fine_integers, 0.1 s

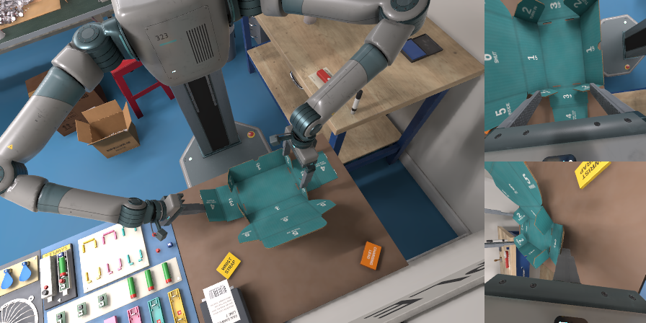R 498 -144 48, 0 71 -70, -1 -70 -71, 0. L 504 186 89, 2 -11 -99, -100 1 -2, 124. Base. Camera 890 -40 999, -47 7 -88, 36 92 -12
49817,-14423,4795,-23526,137,32,0,50438,18572,8929,21656,-21856,1340,12411,0,0,0

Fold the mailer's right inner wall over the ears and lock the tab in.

49893,-12092,5253,-22580,103,-50,6,50032,18017,8022,21701,-21694,1101,10411,-2,-7,-3
